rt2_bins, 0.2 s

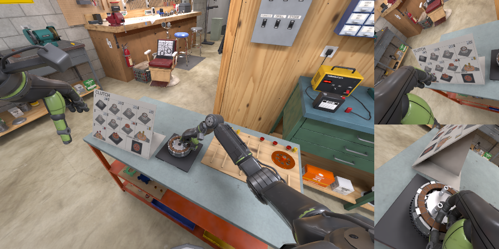R 556 -128 63, -15 10 -98, 66 75 -2, 7, tips 18 31 107, 18 61 109, 7 45 62, -10 43 56, -22 41 51. L 424 194 426, 0 0 -100, -100 0 0, 96, tips 15 12 123, 21 -106 124, 4 -106 125, -13 -107 122, -28 -104 102. Base. Camera 105 -18 658, 72 -17 -67, -22 -97 0

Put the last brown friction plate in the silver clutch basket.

0 128 128 128 128 128 128 255 128 125 130 127 133 131 128 128 128 128 128 128 128 128 128 128 128 128 128 128 128 0 128 128 128 128 128 128 128 128 128 128 128 128 128 128 128 128 128 128
